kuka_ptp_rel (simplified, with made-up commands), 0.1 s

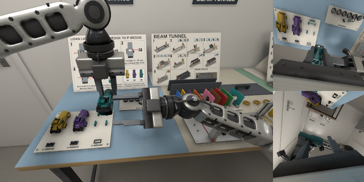R joints 45 48 -59 120 -44 28 73, 363 19 159, 2 100 1, -82 3 -58, 60. L joints 102 22 -81 95 102 -102 74, 417 46 178, 0 0 -100, -3 -100 0, 28. Torso joints 369. Base. Camera 127 -10 397, 80 -9 -60, -11 -99 0

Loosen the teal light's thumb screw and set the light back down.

R: PTP_REL {A1 0.31, A2 0.22, A3 -0.21, A4 0.51, A5 -0.14, A6 -0.40, A7 0.46}
L: PTP_REL {A1 -0.01, A2 -0.02, A3 -0.01, A4 -0.05, A5 -0.01, A6 0.00, A7 -0.03}
L: GRIP(17.7)
